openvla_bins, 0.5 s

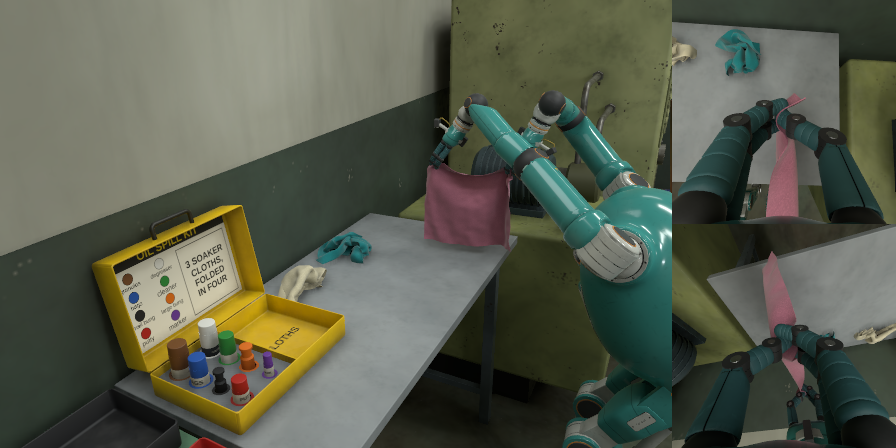R 548 -163 1638, -30 78 55, -66 25 -71, 0, tips 0 1 143, 12 -2 145, -12 5 147. L 334 -205 1765, -41 69 59, 53 -35 77, 0, tips 0 -2 142, 12 -3 148, -12 -4 148. Base. Camera 1643, -6 -93 -37

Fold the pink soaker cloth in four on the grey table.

127 144 131 128 128 128 0 128 128 128 128 128 128 128 128 128 123 142 133 129 126 132 0 128 128 128 128 128 128 128 128 128 128 128 128
